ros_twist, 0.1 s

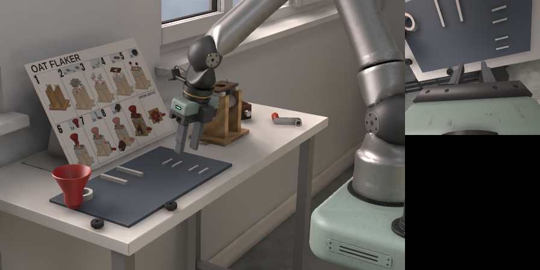R 467 139 110, 19 4 -98, -14 -99 -6, 40. Camera -352 1343 647, 51 -79 -33, -84 -55 1

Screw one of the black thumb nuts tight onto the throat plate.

twist: {linear: {x: -0.071, y: 0.225, z: -0.071}, angular: {x: -0.12, y: 0.46, z: 0.00}}
gripper: {position: 0.040}
